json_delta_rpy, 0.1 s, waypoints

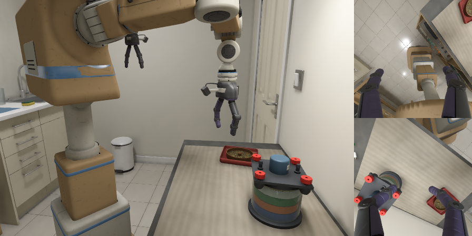R 321 -454 252, 1 0 -100, 36 93 0, 70, tips 0 -43 145, 0 43 147. L 327 117 444, 0 0 -100, 0 -100 0, 126, tips 0 75 146, 0 -74 147. Base. Camera -247 -875 467, 63 73 -25, 76 -65 -2

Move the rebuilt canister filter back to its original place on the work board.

{"right": {"position": {"x": -1.4, "y": 8.6, "z": 1.3}, "rotation": {"roll": 0.7, "pitch": 0.3, "yaw": 1.5}, "grip": 0.56, "thumb": {"thumb_x": 0.0, "thumb_y": -0.3, "thumb_z": 0.0}, "index": {"index_x": 0.0, "index_y": 0.4, "index_z": 0.0}}, "left": {"position": {"x": -0.4, "y": 1.0, "z": 0.1}}, "base": {"forward": -0.1, "left": 0.0, "turn_left": 0.0}}
